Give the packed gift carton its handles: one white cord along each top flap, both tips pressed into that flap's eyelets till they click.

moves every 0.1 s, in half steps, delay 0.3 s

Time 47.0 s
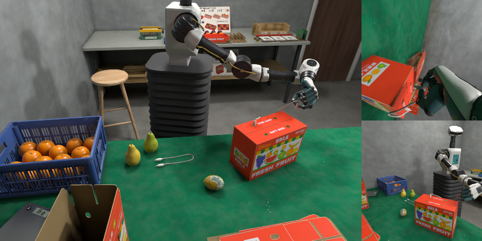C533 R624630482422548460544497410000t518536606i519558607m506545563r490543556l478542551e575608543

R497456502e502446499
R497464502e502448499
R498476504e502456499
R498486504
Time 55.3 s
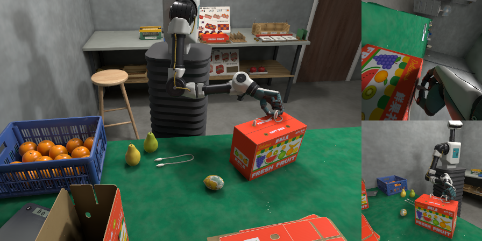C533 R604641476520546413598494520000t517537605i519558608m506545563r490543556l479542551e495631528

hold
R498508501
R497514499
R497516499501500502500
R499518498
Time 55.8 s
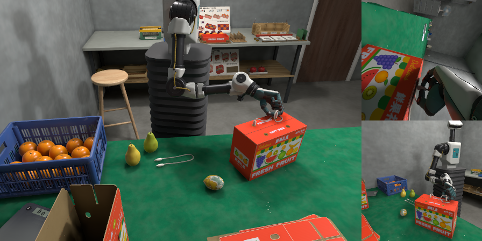C533 R604641476520546413598494520000t516537606i519558608m506545563r490543556l479542551e495631529

R499520498
R499520498
hold
hold
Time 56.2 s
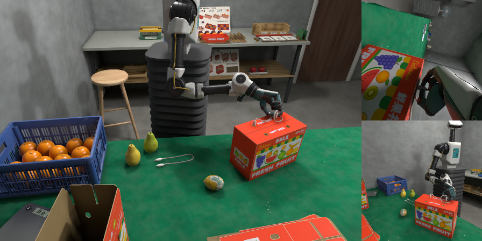C533 R603642476521546414598494520000t515538605i519558608m506545563r490543556l479542551e494631528

hold
R500504500
R499498503t506517491
R501490502
R502486503
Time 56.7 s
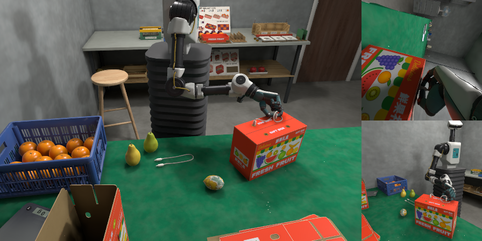C533 R603643475521546414598494520000t515538605i519558608m506545563r490543556l479542551e494631528

R501486504t505515491i503484490
Rt504516490i503484489
Rt503517489i503483489
Ri504484489
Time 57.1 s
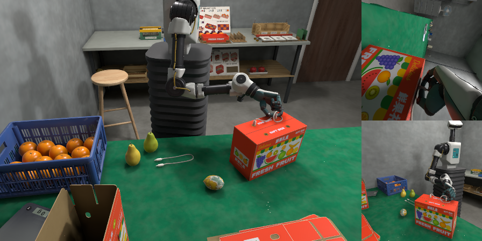C533 R603643475520547414598495520000t518537606i519558608m506545563r490543556l479542551e495631528

Rt502513492i503487492
R501494504t501505498i501495498
R499498503t500499500i500501500
Rt500497500i500504500
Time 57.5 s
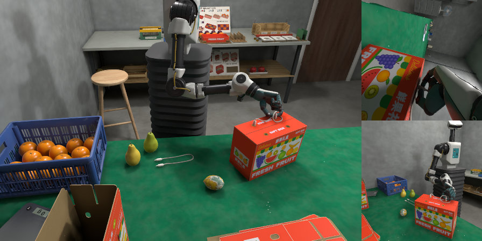C533 R603642475520546414598495520000t519537606i518558608m506545563r490543556l479542551e495631529

R499500503t499495500i499506500
R499496513t499490499i499510499m500499505r500498504l500500503
R495492525501500502500t499493500i499506500m500498507r500499504l500499503
R479494541503496508500t499496500m500499508r500498507l501498506
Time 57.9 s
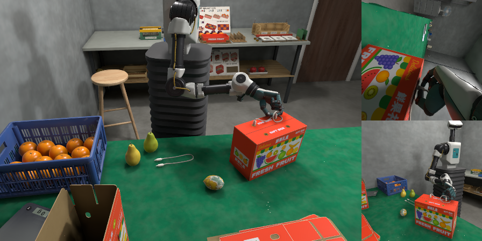C533 R603642476520546414598495520002t519535607i518559608m506545563r490543556l479542551e494631528

R463502546506492516500m500500506r500500504l500499503
R445528525509486528500m500500505r500500503l500500503
R433554501511480538500r500500502l500500502
R426564494514476546500
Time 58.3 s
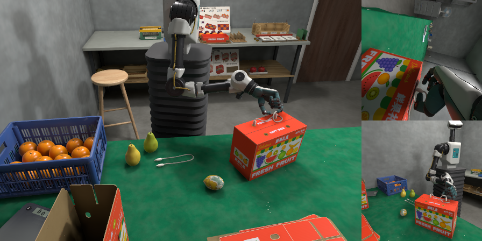C533 R600641482520548415598498522013t518527606i517567608m506543570r490541562l479540556e491632534

R422564499515472548500r500500502
R419562508515470550500r500500502l500500501
R413562515515468555500r500499501
R408560513516466557500r500499501
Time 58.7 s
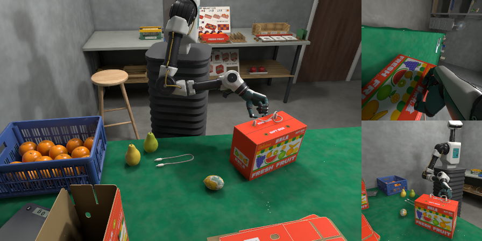C533 R588651483517559421592519535013t518527606i517567608m506543574r490541564l479540558e481626523

R402560508517466558500l500499501
R395558501517468558500
R387554494517468558500
R382548485517468558500
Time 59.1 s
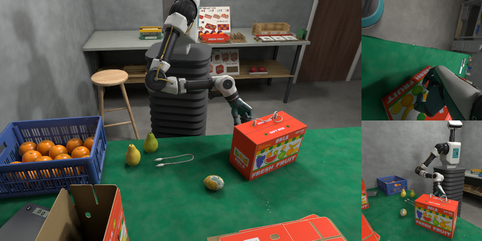C533 R566667486508574433563549561013t518527606i517567608m506543574r490540566l478540559e470609503

R379540477522470558500
R375528468526472557500
R372518460527476554500
R371506451532480551500
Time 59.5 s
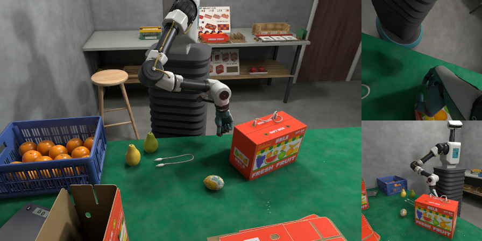C533 R540680484490581442521558578013t518527606i517567608m506543574r490540566l478539560e469595492

R372494446536482546500
R387476446538488539500
R395464448539494534500
R415464449538498525500
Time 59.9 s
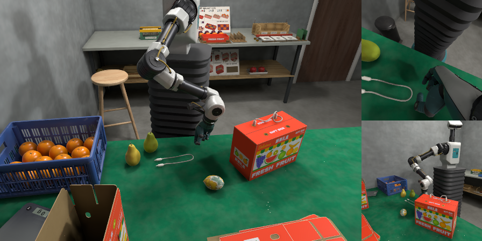C533 R511683476467584457486541590013t518527607i517567608m506543574r490540566l478539560e473583484

R434472452534502515500
R459498472523502506500
R480520492512502504500
R496526505
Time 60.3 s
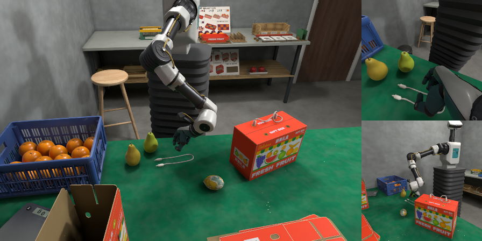C533 R490678465451585479476509597013t518527607i517567608m506543574r490540566l478539560e477578481

R504518509501500502500
R504506507
R502500503
hold
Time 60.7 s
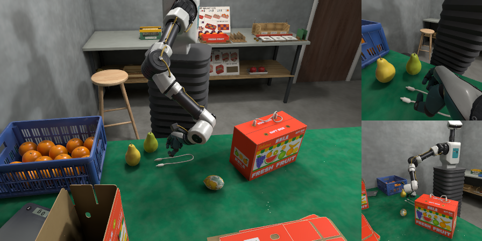C533 R486681463449585488477500597013t518527607i517567608m506543574r490540566l478539560e476588485

hold
hold
hold
hold
